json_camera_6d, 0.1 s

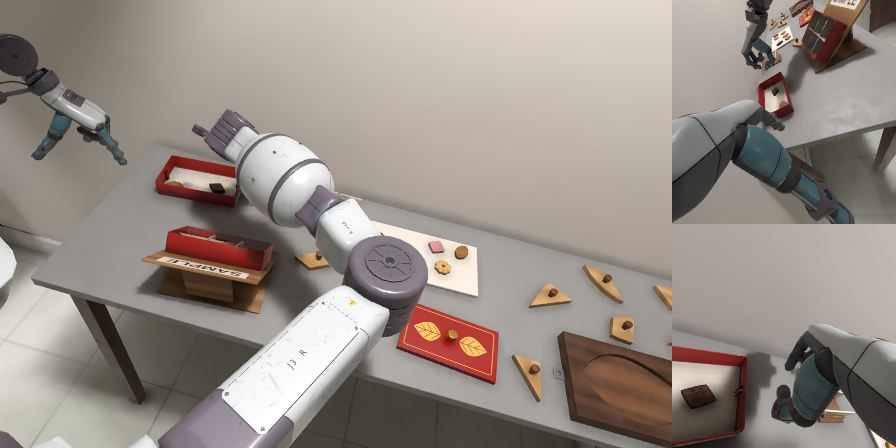R -186 -114 1089, -11 63 77, 56 -60 58, 16, tips 24 32 133, 26 83 135, 9 54 93. L -600 -176 1042, -21 66 72, -98 -9 -20, 106, tips 69 40 133, 33 -130 154, 8 -44 91. Base. Camera 802, 14 -68 -72
{"right": {"position": [-0.186, -0.114, 1.089], "rotation": [-0.824, -0.490, 0.284, 0.555, -0.599, 0.577], "gripper": 0.016, "thumb": [0.024, 0.032, 0.133], "index": [0.026, 0.083, 0.135], "middle": [0.009, 0.054, 0.093]}, "left": {"position": [-0.600, -0.176, 1.042], "rotation": [0.065, 0.743, -0.666, -0.975, -0.094, -0.199], "gripper": 0.106, "thumb": [0.069, 0.040, 0.133], "index": [0.033, -0.130, 0.154], "middle": [0.008, -0.044, 0.091]}, "base": [0.000, 0.000, 0.000]}

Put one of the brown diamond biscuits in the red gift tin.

{"right": {"position": [-0.133, -0.101, 1.088], "rotation": [-0.890, -0.412, 0.197, 0.441, -0.664, 0.604], "gripper": 0.016, "thumb": [0.024, 0.032, 0.133], "index": [0.025, 0.083, 0.135], "middle": [0.009, 0.054, 0.093]}, "left": {"position": [-0.600, -0.176, 1.042], "rotation": [0.065, 0.743, -0.666, -0.975, -0.095, -0.201], "gripper": 0.106, "thumb": [0.069, 0.039, 0.133], "index": [0.033, -0.130, 0.154], "middle": [0.008, -0.044, 0.090]}, "base": [0.000, 0.000, 0.000]}
